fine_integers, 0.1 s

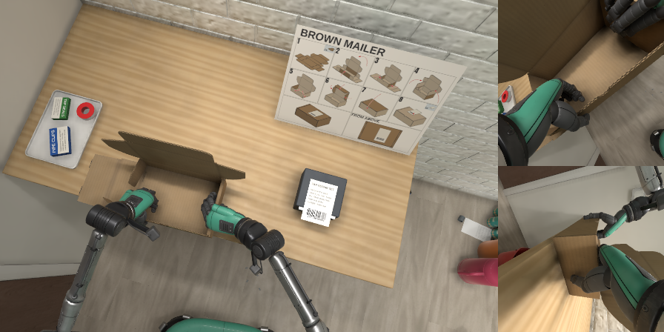R 636 44 889, 64 23 -73, -20 97 13, 6, tips 23 37 125, 20 60 124, 4 56 124, -12 56 121, -27 59 109. L 576 235 880, -29 7 -95, -93 20 30, 34, tips 16 -30 124, 20 -73 126, 4 -84 125, -12 -92 121, -27 -93 108. Base. Camera 505 -63 1874, 25 4 -97, 15 -99 0
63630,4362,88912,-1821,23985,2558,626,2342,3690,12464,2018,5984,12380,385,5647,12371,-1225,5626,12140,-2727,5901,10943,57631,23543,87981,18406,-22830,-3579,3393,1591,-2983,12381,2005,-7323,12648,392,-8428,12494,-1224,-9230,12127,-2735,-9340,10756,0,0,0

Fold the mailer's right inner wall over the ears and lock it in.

63210,4276,86925,-2181,23791,3241,0,1795,6015,11553,2057,5351,12229,393,5544,12320,-1185,5673,12152,-2731,5893,10944,58060,23362,87322,18317,-22716,-3759,4896,1498,-996,12424,2112,-8090,12529,393,-8092,12529,-1224,-8116,12127,-2786,-8543,10908,6,1,0
